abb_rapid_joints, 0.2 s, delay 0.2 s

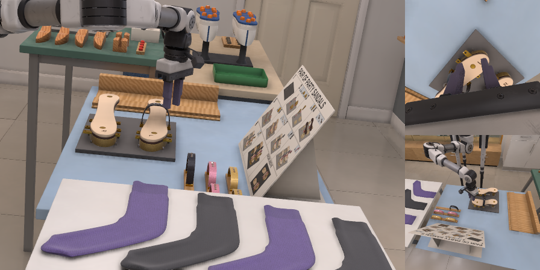R joints 39 104 -97 109 -79 79 103, 703 125 156, 1 0 -100, -58 -82 -1, 32. Torso joints 598. Base. Camera 662 -1574 687, 7 94 -34, 99 -4 12
MoveAbsJ [38.6,103.9,-97.1,108.5,-79.3,78.8,103.5], vmax, fine, tool0;
g_MoveTo 32.2;
Set_torso [598.2];
Set_base [0.0,0.0,0.0];

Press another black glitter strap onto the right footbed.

MoveAbsJ [47.2,104.0,-99.8,104.9,-78.9,77.0,119.8], vmax, fine, tool0;
Set_torso [599.2];
